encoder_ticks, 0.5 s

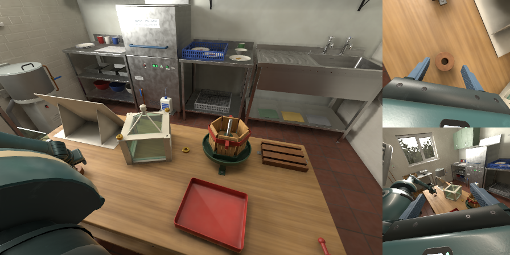R joints 47 35 24 129 -64 89 0, 310 -199 611, 27 96 -7, 96 -27 5, 110. L joints 44 94 -100 79 -127 25 95, 245 731 64, 18 47 -87, 94 -35 1, 77. Torso joints 469. Base. Head 30 38. Camera 104 43 650, 68 39 -61, 50 -87 0
2578,2445,2326,3512,1317,3062,2046,110,2553,3112,907,2948,601,2328,3131,77,469,0,0,2048,2389,2480

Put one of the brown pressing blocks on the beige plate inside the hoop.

2578,2445,2325,3512,1317,3062,2046,110,2548,3098,906,2924,613,2324,3121,77,469,0,0,2048,2388,2480
